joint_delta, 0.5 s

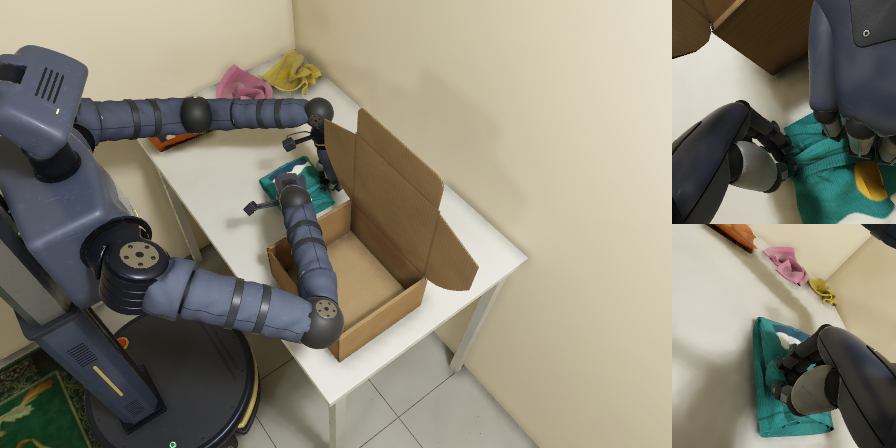R joints 64 42 -85 111 65 -36 3, 477 -17 825, 9 19 -98, 39 90 21, 0, tips 14 40 123, 21 55 125, 4 55 125, -13 56 122, -28 55 109. L joints 66 1 -58 55 63 -85 -39, 596 -24 826, -3 34 -94, -10 94 34, 3, tips 15 -38 124, 21 -56 126, 4 -57 125, -13 -56 122, -29 -57 110. Torso joints 636. Base. Camera 79 -804 1933, 34 48 -81, 81 -58 0

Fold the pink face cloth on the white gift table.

R512505499506512492500521t500488501i500510499m500510500r501508499l500511500 L506495505494504495499517t500509501i500491499m501492501r501491500l501490500 B500500500
